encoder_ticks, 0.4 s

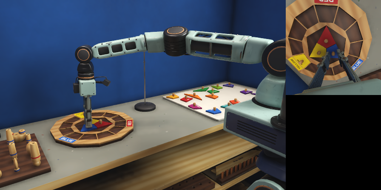R joints -19 83 70 45 -69 79 -17, 559 444 44, 0 4 -100, -98 22 0, 29. Torso joints 359. Base. Camera -357 744 448, 81 -51 -30, -53 -85 -2
1836,2990,2840,2559,1260,2944,1856,29,359,0,0,2048

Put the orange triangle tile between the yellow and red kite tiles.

1973,2921,2877,2763,1255,2946,1943,29,359,0,0,2048
